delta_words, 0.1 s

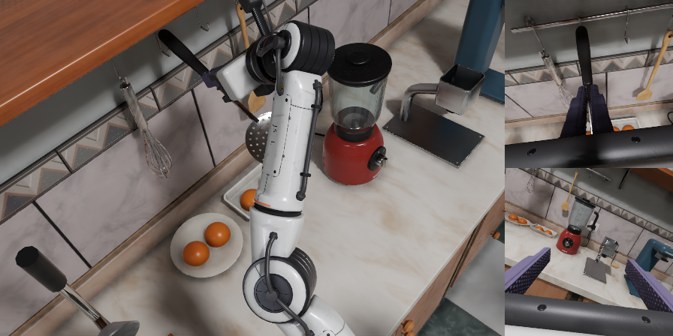R 714 727 441, -74 7 67, 63 -27 73, 128. L -131 483 620, -59 56 58, 70 0 71, 8. Camera 1017, -10 76 64, 99 13 0

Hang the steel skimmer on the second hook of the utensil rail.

R right 0 L left 1 down 11 away 1 tipaway 0 close 8
